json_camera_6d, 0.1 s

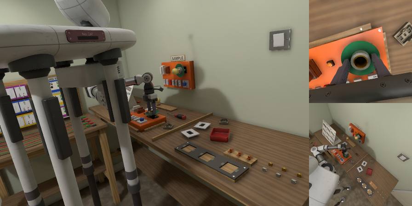R -17 53 1258, 13 96 26, 52 16 -84, 54. Base. Camera 465, -13 -96 -26
{"arm": {"position": [-0.017, 0.053, 1.258], "rotation": [0.845, -0.241, 0.477, 0.520, 0.160, -0.839], "gripper": 0.054}, "base": [0.000, 0.000, 0.000]}

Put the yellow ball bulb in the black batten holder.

{"arm": {"position": [-0.019, 0.041, 1.257], "rotation": [0.802, -0.253, 0.541, 0.584, 0.141, -0.799], "gripper": 0.060}, "base": [0.000, 0.000, 0.000]}
